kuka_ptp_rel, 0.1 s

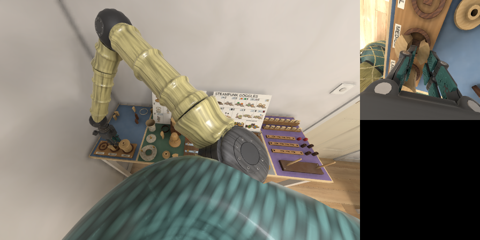R joints 111 10 25 98 -55 -30 20, 710 -79 76, -5 4 -100, 55 -83 -6, 26. Torso joints 809. Base. Camera 97 -58 849, 38 -47 -79, -78 -63 0

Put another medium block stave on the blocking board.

PTP_REL {A1 0.87, A2 0.21, A3 0.15, A4 0.56, A5 0.35, A6 -0.39, A7 -0.16}
